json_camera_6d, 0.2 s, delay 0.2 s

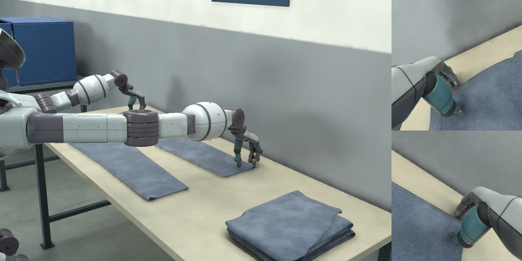R 217 133 1835, -2 95 32, 81 -17 57, 50, tips 21 23 153, 30 93 155, 6 93 154. L -350 -103 2494, -4 95 31, -62 23 -75, 49, tips 21 -23 153, 30 -93 155, 6 -93 154. Base. Camera 733, 3 -95 -32
{"right": {"position": [0.217, 0.133, 1.835], "rotation": [-0.592, -0.272, 0.758, 0.805, -0.174, 0.567], "gripper": 0.050, "thumb": [0.021, 0.023, 0.153], "index": [0.030, 0.093, 0.155], "middle": [0.006, 0.093, 0.154]}, "left": {"position": [-0.350, -0.103, 2.494], "rotation": [0.785, 0.221, -0.578, -0.618, 0.226, -0.753], "gripper": 0.049, "thumb": [0.021, -0.023, 0.153], "index": [0.030, -0.093, 0.155], "middle": [0.006, -0.093, 0.154]}, "base": [0.000, 0.000, 0.000]}

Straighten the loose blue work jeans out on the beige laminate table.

{"right": {"position": [0.216, 0.135, 1.836], "rotation": [-0.593, -0.272, 0.758, 0.805, -0.173, 0.567], "gripper": 0.045, "thumb": [0.021, 0.026, 0.153], "index": [0.030, 0.089, 0.155], "middle": [0.006, 0.090, 0.154]}, "left": {"position": [-0.352, -0.098, 2.495], "rotation": [0.785, 0.222, -0.578, -0.618, 0.227, -0.753], "gripper": 0.045, "thumb": [0.022, -0.027, 0.153], "index": [0.030, -0.089, 0.155], "middle": [0.006, -0.090, 0.154]}, "base": [0.000, 0.000, 0.000]}
